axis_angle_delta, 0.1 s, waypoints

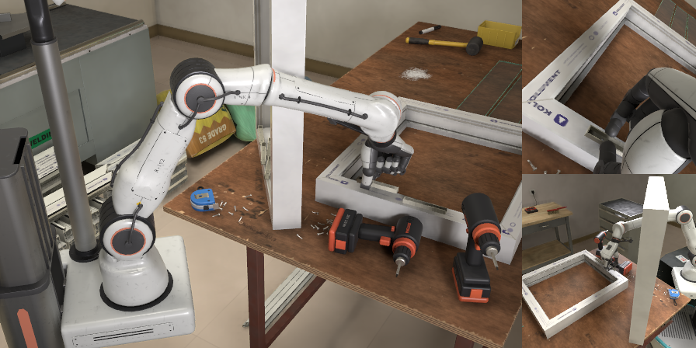R 676 132 92, -12 0 -99, 66 75 -8, 1, tips 24 50 154, 26 80 157, 9 64 89, -14 61 79, -31 60 72. Camera 153 -1142 975, 15 83 -53, 98 -19 -1

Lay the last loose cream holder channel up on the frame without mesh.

position: -0.2 -0.1 -0.5; rotation: -0.22 -0.62 -0.75 0.2; gripper: 0.0; thumb: 0.0 0.5 -0.2; index: 0.1 -0.6 -0.3; middle: 0.0 0.0 0.0; ring: 0.0 0.0 0.0; little: 0.1 -0.1 0.1
